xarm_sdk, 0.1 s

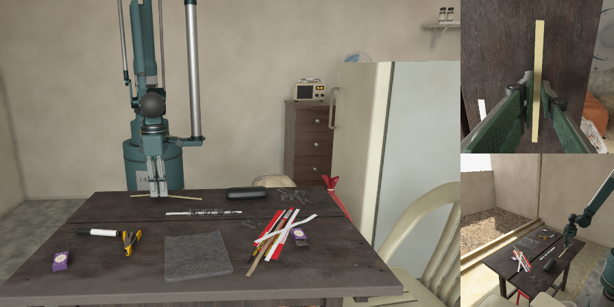R 500 125 41, 1 1 -100, -100 0 -1, 14. Camera 1593 365 474, -96 2 -27, 2 100 -2
arm.set_servo_cartesian([499.7, 125.4, 41.1, -179.6, 0.6, -89.8])
arm.set_gripper_position(75)

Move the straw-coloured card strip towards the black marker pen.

arm.set_servo_cartesian([499.7, 125.3, 27.1, -180.1, 0.0, -89.8])
arm.set_gripper_position(70)
